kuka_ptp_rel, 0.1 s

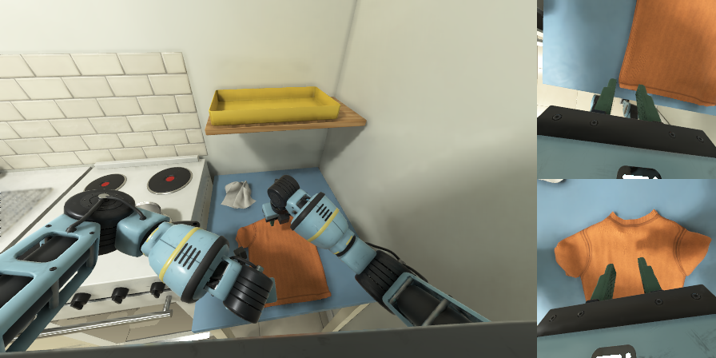R joints 51 7 -46 83 26 -98 29, 513 -59 894, 23 2 -97, 26 -97 4, 37. L joints 85 13 -113 124 50 -86 123, 278 31 886, 29 3 -96, 9 -100 0, 33. Torso joints 514. Base. Head -3 40. Camera 102 -4 1449, 76 -4 -64, -5 -100 0

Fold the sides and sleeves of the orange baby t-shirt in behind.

R: PTP_REL {A1 0.66, A2 -2.13, A3 -0.67, A4 -2.07, A5 -0.24, A6 -0.11, A7 0.11}
L: PTP_REL {A1 -0.41, A2 0.14, A3 -0.37, A4 -0.31, A5 -0.60, A6 0.30, A7 -0.11}
